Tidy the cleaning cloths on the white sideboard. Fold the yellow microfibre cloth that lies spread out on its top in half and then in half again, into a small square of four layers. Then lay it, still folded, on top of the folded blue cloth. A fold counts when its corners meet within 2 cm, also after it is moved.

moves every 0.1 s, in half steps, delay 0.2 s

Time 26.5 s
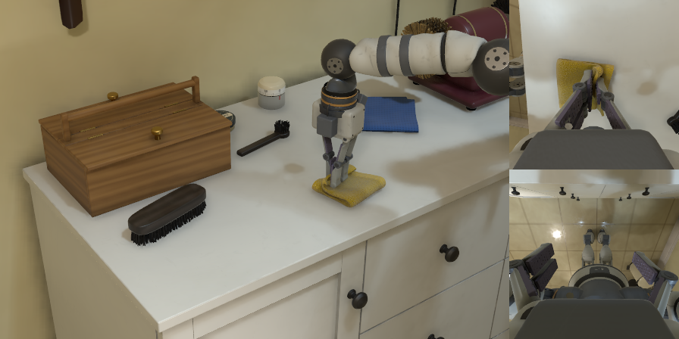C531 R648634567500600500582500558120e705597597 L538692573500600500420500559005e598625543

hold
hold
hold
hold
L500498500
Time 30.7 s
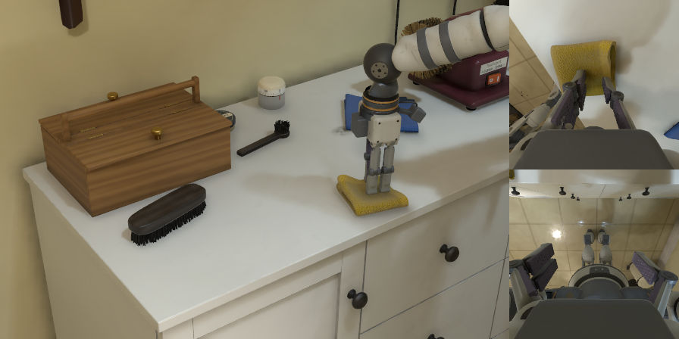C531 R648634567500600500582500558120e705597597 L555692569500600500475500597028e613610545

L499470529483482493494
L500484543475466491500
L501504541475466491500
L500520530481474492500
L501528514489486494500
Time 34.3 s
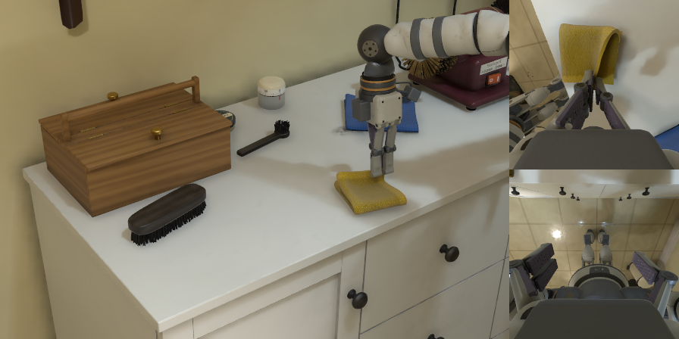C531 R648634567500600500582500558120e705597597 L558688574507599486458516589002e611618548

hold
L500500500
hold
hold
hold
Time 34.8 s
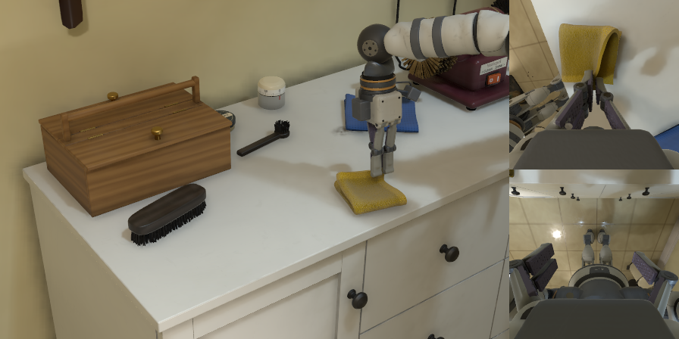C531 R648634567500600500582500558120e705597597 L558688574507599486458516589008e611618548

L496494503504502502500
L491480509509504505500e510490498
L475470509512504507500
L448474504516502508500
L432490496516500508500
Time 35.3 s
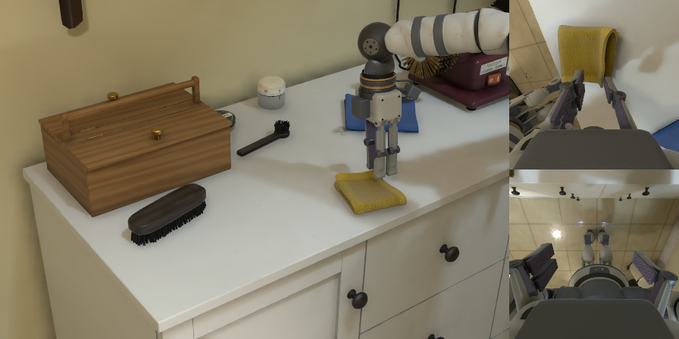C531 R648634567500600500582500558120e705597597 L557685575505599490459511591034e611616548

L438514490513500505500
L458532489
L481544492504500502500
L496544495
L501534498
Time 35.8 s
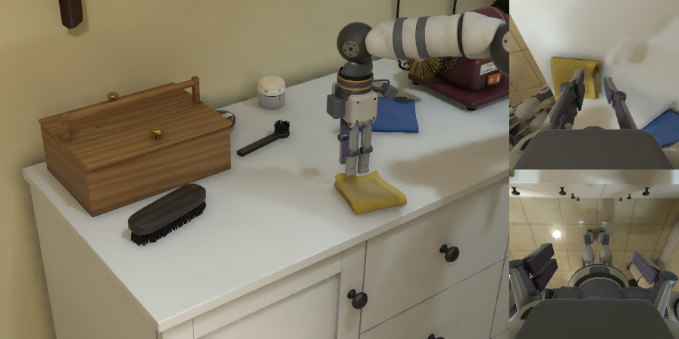C531 R648634567500600500582500558120e705597597 L544686574501600499460501591034e603618544

L501520498
L502510501
hold
L500502500
hold
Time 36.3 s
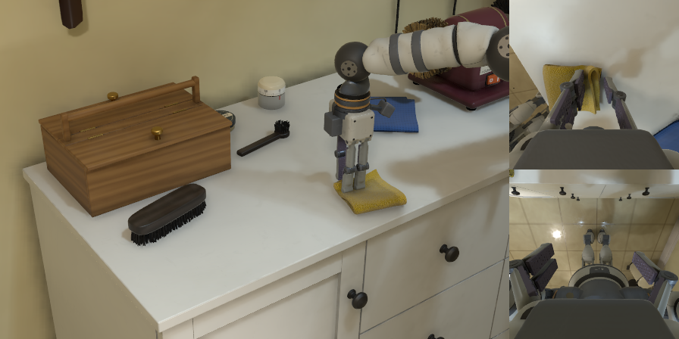C531 R648634567500600500582500558120e705597597 L544693573500600500460500591034e603620545

L500502500498500499467
L499504502493500496500
L499504502491500495500
hold
L502496496
L502480492502500501500
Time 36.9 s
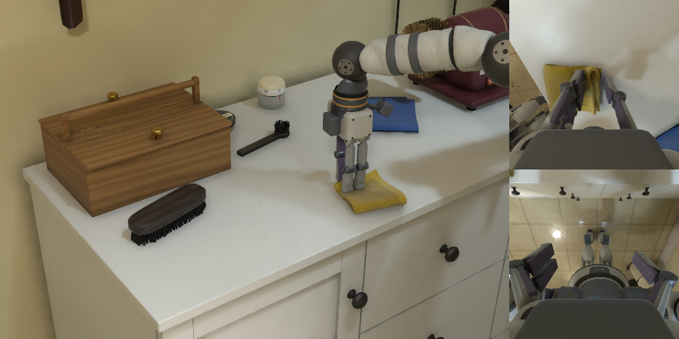C531 R648634567500600500582500558120e705597597 L544694574502600496460504591034e601623545

L505468487
L510464481
L510470481498500499500
L506484489
L502496496
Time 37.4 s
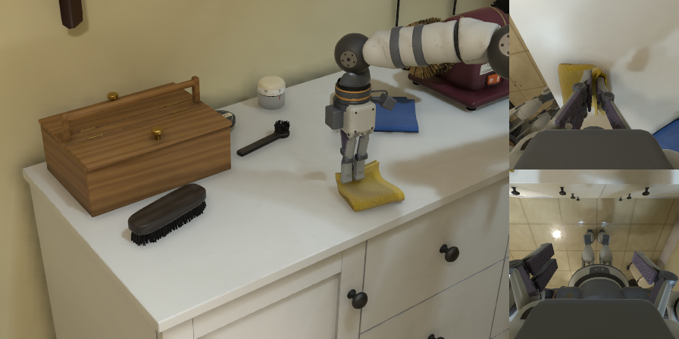C531 R648634567500600500582500558120e705597597 L545688571502600496460504591006e603618544

hold
hold
hold
hold
hold
L500500500500500500510
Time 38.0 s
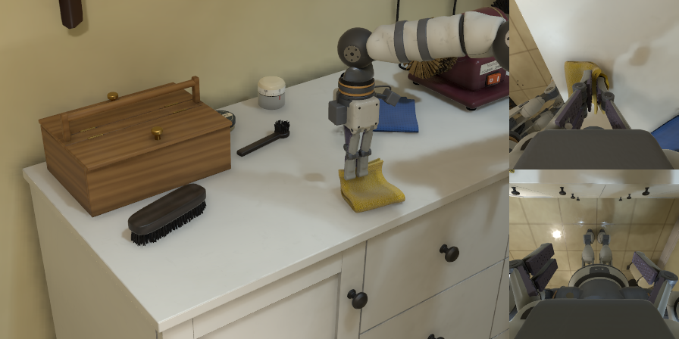C531 R648634567500600500582500558120e705597597 L546686569502600496460505591006e604616543

L500500500500500500504
hold
hold
hold
hold
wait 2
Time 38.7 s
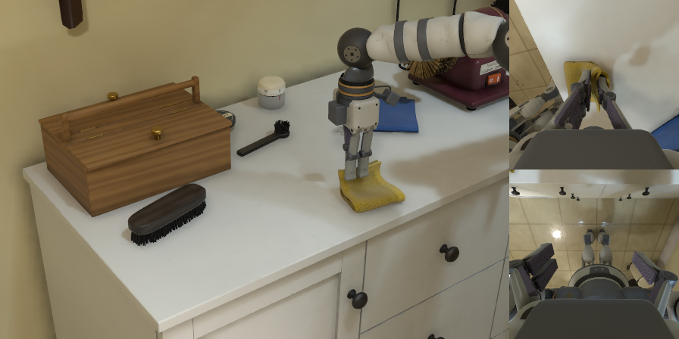C531 R648634567500600500582500558120e705597597 L546686569502600496460505591010e604616543

hold
L500500500500500500506
hold
hold
hold
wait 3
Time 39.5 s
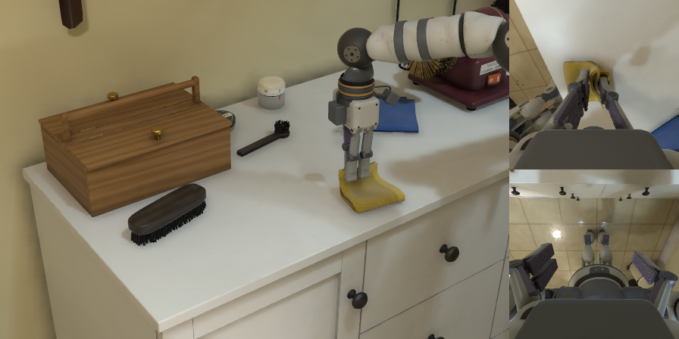C531 R648634567500600500582500558120e705597597 L546686569502600496460505591016e604616543

hold
L500500500500500500492
L500500500500500500492
L500500500500500500492
hold
L500500500500500500495
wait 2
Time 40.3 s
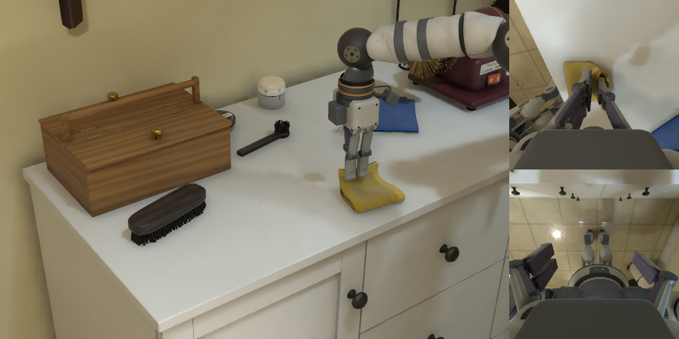C531 R648634567500600500582500558120e705597597 L546686569502600496460505591006e604616543

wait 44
L506506501501508503500
L513510500504516502500
L514514503505520503500
L512516504505518503500
L509518505504514502500
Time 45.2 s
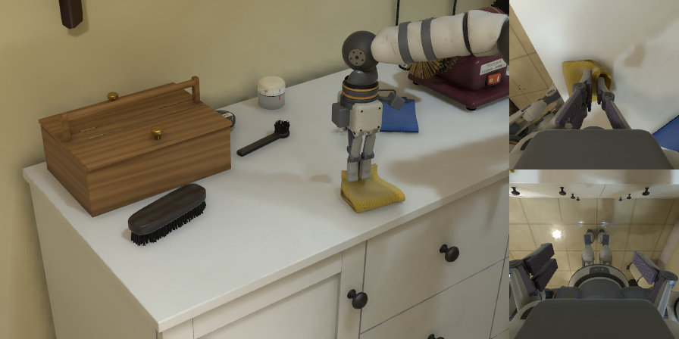C531 R648634567500600500582500558120e705597597 L547688570501600497466503594006e606615544

L507516504502512501500
hold
L502504501
hold
hold
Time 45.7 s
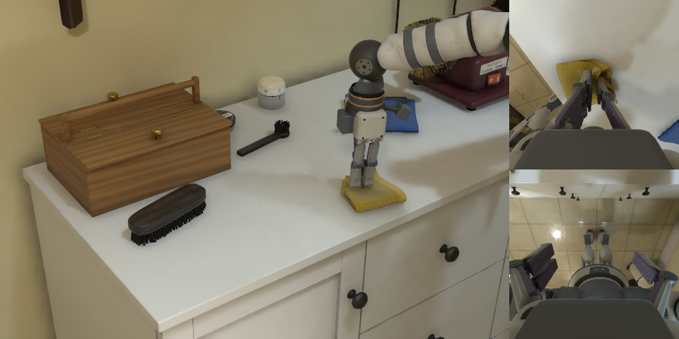C531 R648634567500600500582500558120e705597597 L549691571499600499476500597006e608614544

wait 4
L493502496501488498500
L487506491501476498500
L489508483501478498500
L499506477500486500500
L504500475
L507498479500498500500
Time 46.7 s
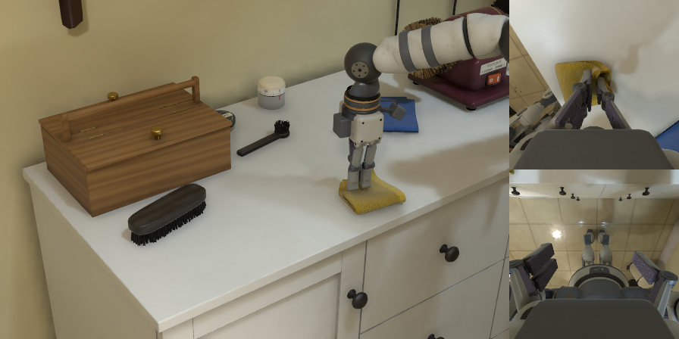C531 R648634567500600500582500558120e705597597 L547692569501600500464500593006e606614544

L504500488
hold
L500500500
hold
L500500500500500500522
hold
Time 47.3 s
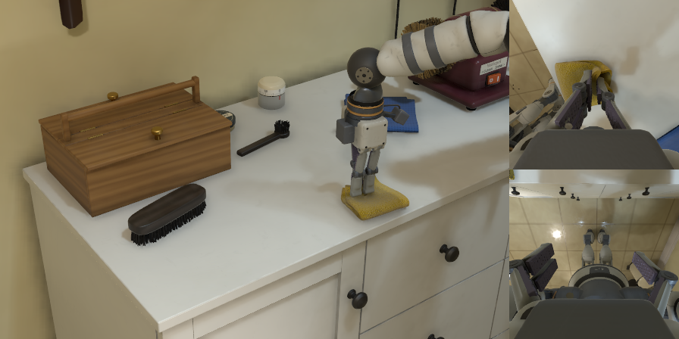C531 R648634567500600500582500558120e705597597 L548692565500600500462500592006e608612543

hold
hold
hold
hold
L499498502
L495490509500496500500
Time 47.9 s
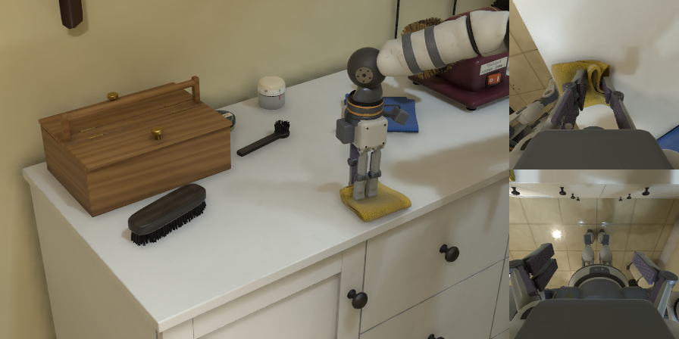C531 R648634567500600500582500558120e705597597 L548692565500600500462500592028e608612543

L492480520499494502500
L495466531496496500500
L502458539490498497500
L518466543487500495500
L530480541484500492500
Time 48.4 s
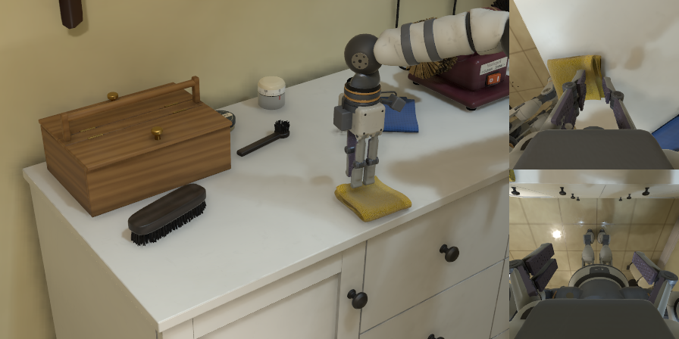C531 R648634567500600500582500558120e705597597 L547687569501600498459502591028e607613543

L524492526489500494500
L511498510
hold
L500500500
L500504500498498499500
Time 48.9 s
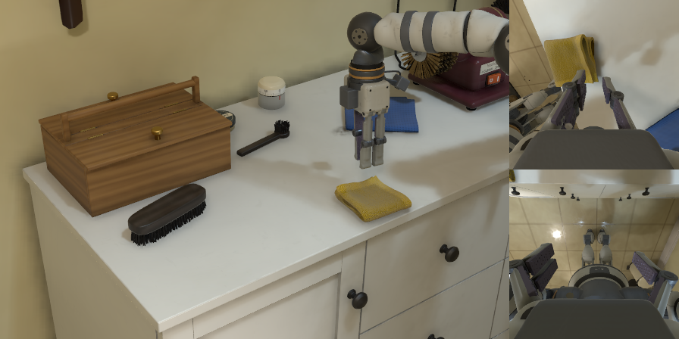C531 R648634567500600500582500558120e705597597 L552683576504599489459512591028e606619546

L505518503492484494500
L511534506487472491500
L509546505487470491500
L504544500490476493500
L502534496
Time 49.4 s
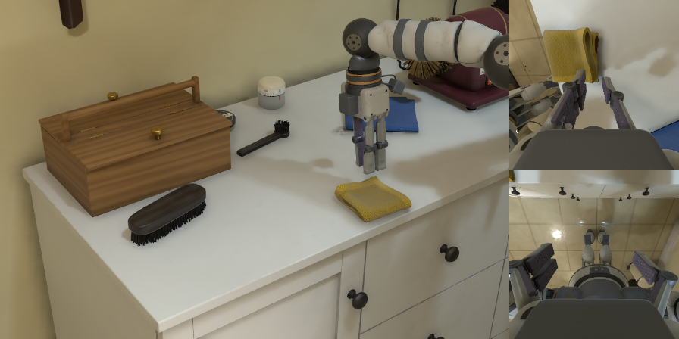C531 R648634567500600500582500558120e705597597 L553688577510598484448519584028e603625547

L501524498500496500500
L500512500
L500504500500500500500
hold
hold
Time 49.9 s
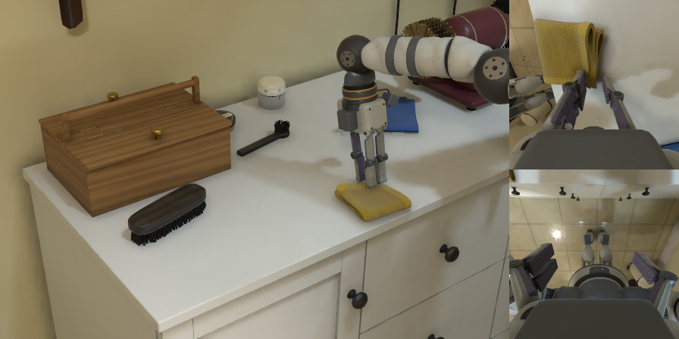C531 R648634567500600500582500558120e705597597 L554694577514597482442523578028e600631547

L500500500500500500472
hold
hold
hold
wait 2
L500500500
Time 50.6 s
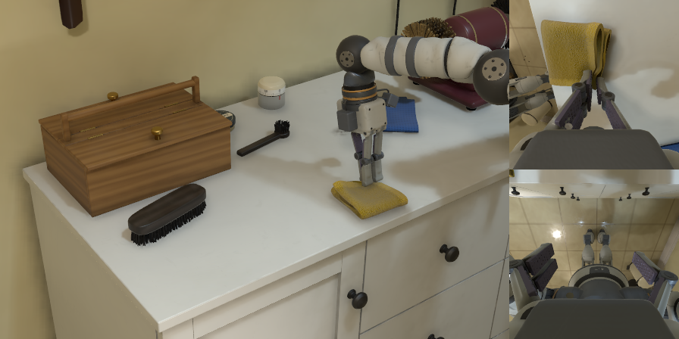C531 R648634567500600500582500558120e705597597 L554694577514597482442523578004e599631547

L502488496503500504500
L506474492506502505500
L516464486508508506500e555438507
L525466482508514506500
L519478485506510505500
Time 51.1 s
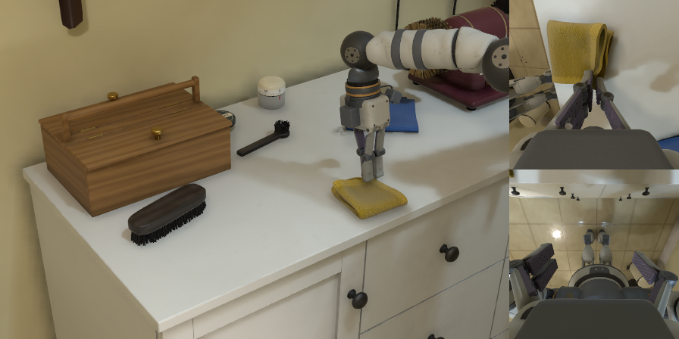C531 R648634567500600500582500558120e705597597 L555691576512598485442519580004e603626547

L508492493502504501500
hold
hold
hold
hold
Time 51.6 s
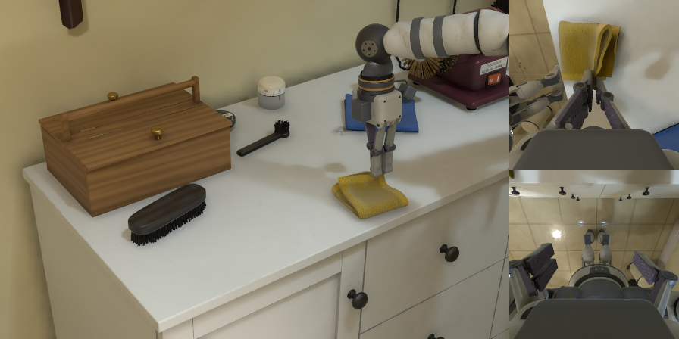C531 R648634567500600500582500558120e705598597 L558687573508599488447515583004e611618548

L500500500500500500534
hold
hold
hold
hold
hold
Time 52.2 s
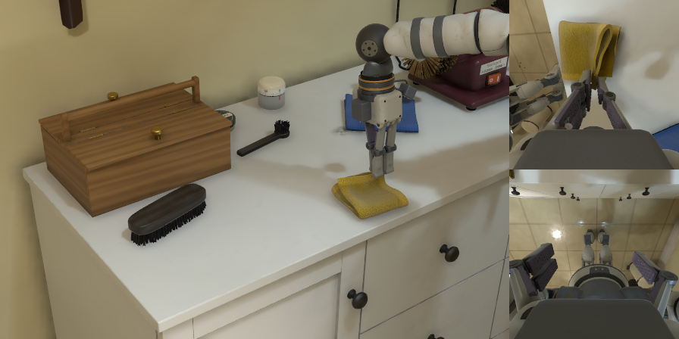C531 R648634567500600500582500558120e705597597 L558687573508599488447515583017e611618548

L499500502
L490504511498502499500
L480508521496504498500
L474512523495502497500
L476516519493500496500
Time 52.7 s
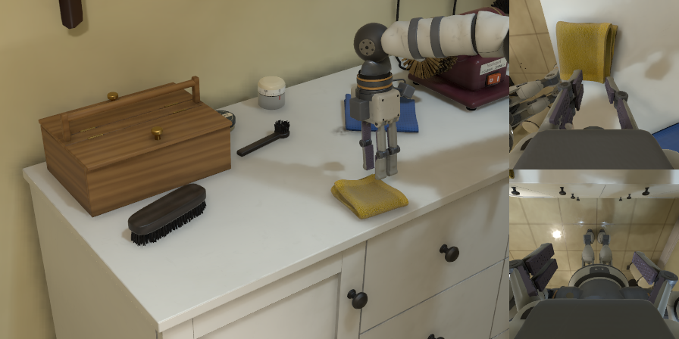C531 R648634567500600500582500558120e705597597 L556688575509599486448516584038e608621548

L484522510494500495500
L491528500494500495500
L497528496
L501522498498500499500
L502512501
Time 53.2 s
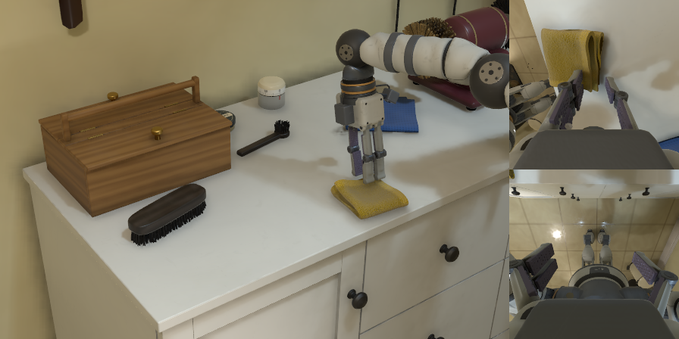C531 R648634567500600500582500558120e705597597 L552693577512597480449523583038e598634547

L500506500
hold
hold
L500500500500500500462
hold
L500502500
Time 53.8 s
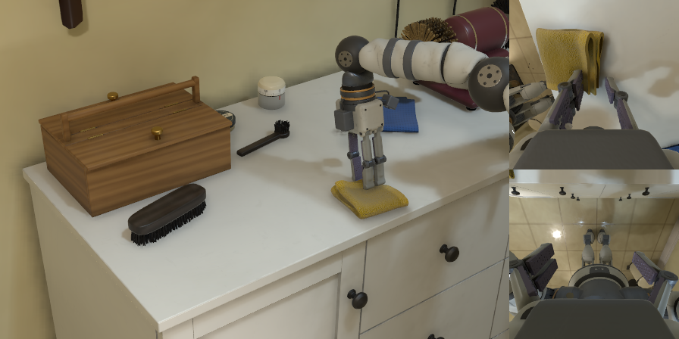C531 R648634567500600500582500558120e705597597 L552695577512597480449524583038e598635547

hold
hold
hold
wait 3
L501488498502500501500
L505474496505502503500
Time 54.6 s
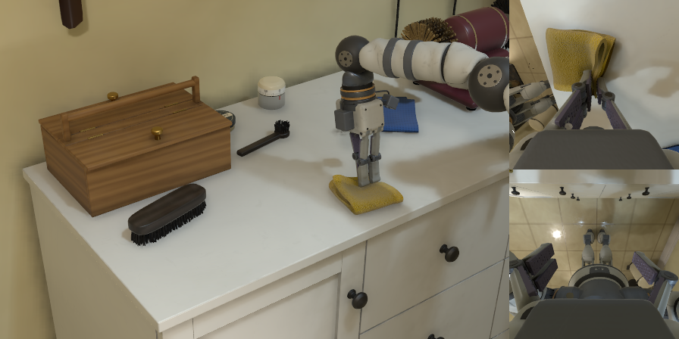C531 R648634567500600500582500558120e705597597 L553695577512597480449524583007e598635547

L517466489511510506500
L528468481512518507500
L523478483508514506500
L509492491501506503500
hold
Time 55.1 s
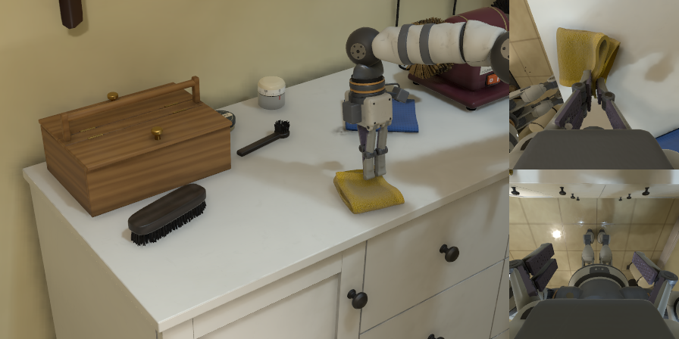C531 R648634567500600500582500558120e705597597 L556689575508599486454516587007e608621548

hold
hold
L506506505500510500500
L510512512501520498500
L509516514500518500500
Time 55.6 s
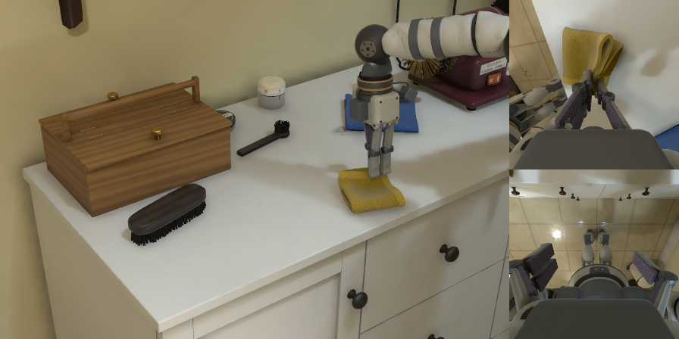C531 R648634567500600500582500558120e705597597 L557688574507599486456515589007e610618548

L504518514502512501500
L500518509
L497516505
hold
L500504500
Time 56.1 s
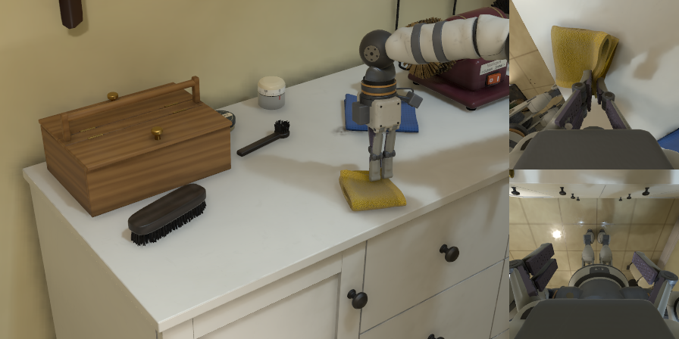C531 R648634567500600500582500558120e705597597 L558692577505599486466515593007e611620550

hold
hold
L500500500498500499521
hold
hold
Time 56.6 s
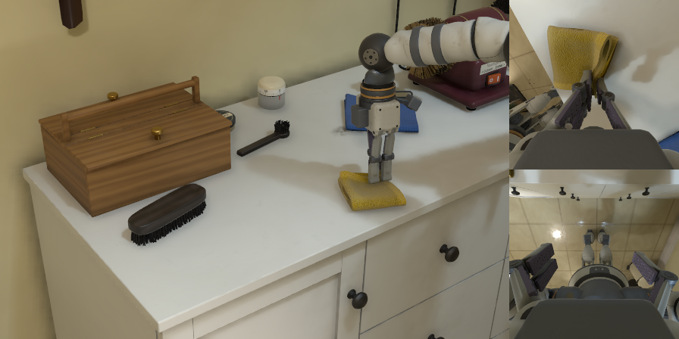C531 R648634567500600500582500558120e705597597 L558693577505599486466515593007e611621550

hold
hold
hold
hold
L498494504
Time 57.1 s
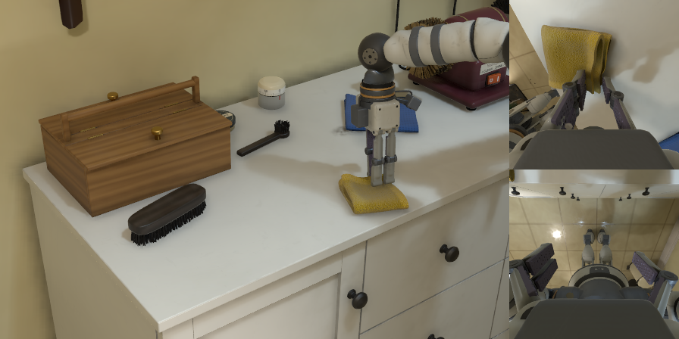C531 R648634567500600500582500558120e705597597 L558693577505599486466515593028e610621550

L499488506500502500500
L498482508500512500500
L498480508500528500500
L498478508497552501500
L500478504496576503500
